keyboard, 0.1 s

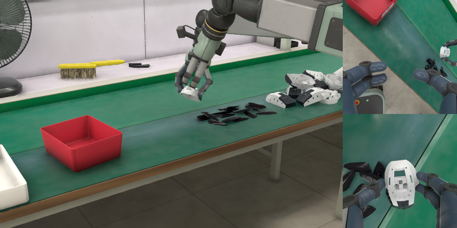R 65 464 1424, -22 95 -22, -91 -12 39, 51, tips 0 -34 145, 12 36 146, -12 33 147. L 51 321 1101, -32 86 41, 28 -33 90, 41, tips 0 30 130, 12 -29 130, -12 -29 130. Camera 1306, 0 36 93, 100 1 0

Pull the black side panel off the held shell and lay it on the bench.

R> a6 r2 s9 k2 e3 x15 L> a1 f9 w9 i1 j1 x1
